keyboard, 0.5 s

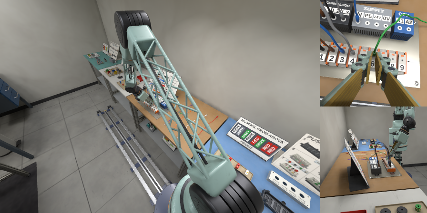R -102 770 848, 39 86 34, 66 0 -75, 8. Base. Head -20 44. Camera 861, 0 70 72, 100 0 0

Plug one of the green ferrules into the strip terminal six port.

> f12 s1 x8
